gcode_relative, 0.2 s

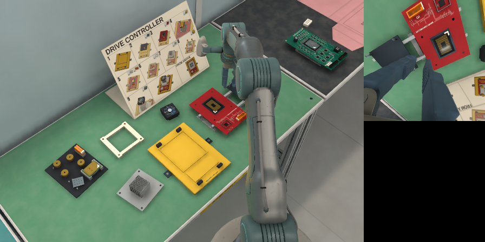R 595 -404 98, 0 1 -100, 64 77 0, 20. Base. Camera -120 407 1273, 46 -38 -80, -63 -78 1

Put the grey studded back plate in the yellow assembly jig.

G91 G1 X13.6 Y-29.0 Z-1.9 A-0.2 B-0.3 C-1.7 S20.2
